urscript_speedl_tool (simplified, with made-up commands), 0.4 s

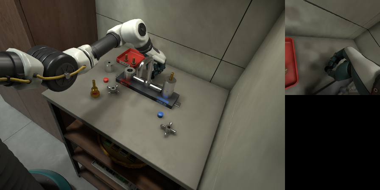R 99 463 628, 0 100 0, 97 0 25, 10, tips 15 35 124, 24 59 125, 6 60 125, -10 40 66, -21 39 59. Base. Camera 500, 8 70 71, 99 -11 0

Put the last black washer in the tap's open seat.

speedl(in_tool([0.000, -0.002, 0.003, 0.01, 0.00, 0.00]), a=5)
rq_move(253)
set_thumb([0.001, -0.003, 0.001])
set_index([0.000, -0.020, 0.000])
set_middle([0.000, -0.002, -0.001])
set_ring([0.000, 0.000, 0.000])
set_little([0.000, 0.000, 0.000])
set_base([0.000, 0.000, 0.000])
